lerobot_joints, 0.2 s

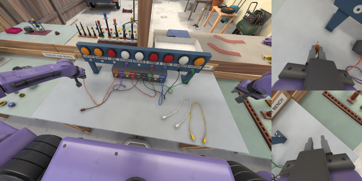R joints 117 98 70 113 -86 -96 85, 471 -543 184, 39 -32 -86, -64 -77 0, 29. L joints 150 70 11 107 -92 -55 73, 544 469 106, 48 19 -86, 36 -93 0, 12. Torso joints 740. Base. Head 7 56. Camera 120 9 624, 55 7 -83, 12 -99 0
{"right_j1.pos": 117.0, "right_j2.pos": 98.0, "right_j3.pos": 69.9, "right_j4.pos": 112.8, "right_j5.pos": -86.3, "right_j6.pos": -96.0, "right_j7.pos": 84.9, "right_grip.pos": 31, "left_j1.pos": 150.4, "left_j2.pos": 70.1, "left_j3.pos": 11.4, "left_j4.pos": 106.9, "left_j5.pos": -92.1, "left_j6.pos": -54.7, "left_j7.pos": 73.4, "left_grip.pos": 13, "t1.pos": 739.8, "forward.pos": 0.0, "left.pos": 0.0, "turn_left.pos": 0.0, "pan.pos": 7.1, "tilt.pos": 56.1}

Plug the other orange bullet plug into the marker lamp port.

{"right_j1.pos": 117.0, "right_j2.pos": 98.1, "right_j3.pos": 69.8, "right_j4.pos": 112.9, "right_j5.pos": -86.5, "right_j6.pos": -95.9, "right_j7.pos": 84.9, "right_grip.pos": 31, "left_j1.pos": 156.0, "left_j2.pos": 68.2, "left_j3.pos": 13.7, "left_j4.pos": 111.9, "left_j5.pos": -84.3, "left_j6.pos": -59.3, "left_j7.pos": 68.4, "left_grip.pos": 0, "t1.pos": 740.7, "forward.pos": 0.2, "left.pos": 0.0, "turn_left.pos": 0.0, "pan.pos": 7.1, "tilt.pos": 56.1}
